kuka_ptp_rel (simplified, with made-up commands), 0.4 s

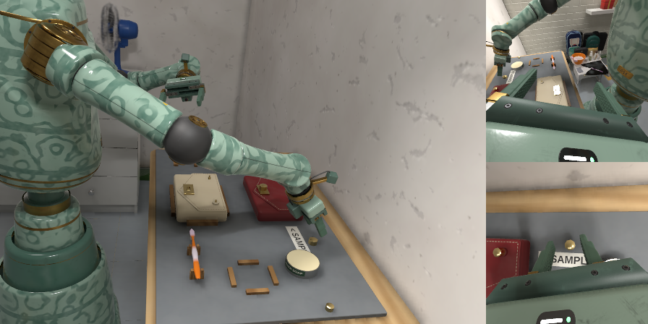R joints 70 42 -83 57 -123 45 6, 669 -376 829, 54 4 -84, 7 -100 0, 49. L joints 40 31 -34 105 -98 96 -106, 385 42 1030, -34 -89 -31, -87 42 -26, 110. Torso joints 337. Base. Camera 104 -1114 1396, 37 83 -41, 93 -35 12

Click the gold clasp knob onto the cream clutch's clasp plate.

R: PTP_REL {A1 -0.68, A2 -0.69, A3 0.26, A4 -1.47, A5 0.67, A6 -0.86, A7 -0.75}
R: GRIP(36.6)
